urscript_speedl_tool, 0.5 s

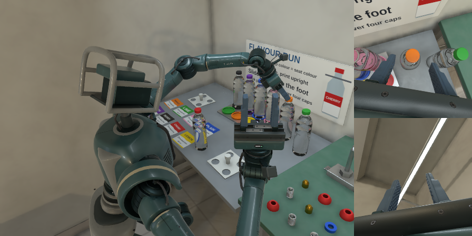R 145 284 488, 0 -100 1, 98 0 -19, 50. L 390 545 973, 57 82 0, -2 1 -100, 66. Base. Camera 788, -7 53 85, 99 13 0

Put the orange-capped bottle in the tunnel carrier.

speedl(in_tool([0.000, 0.000, 0.000, 0.00, 0.00, 0.00]), a=5) # right
rq_move(139) # right
speedl(in_tool([0.002, -0.001, 0.045, 0.00, 0.00, 0.00]), a=5) # left
rq_move(149) # left
set_base([0.000, 0.000, 0.000])
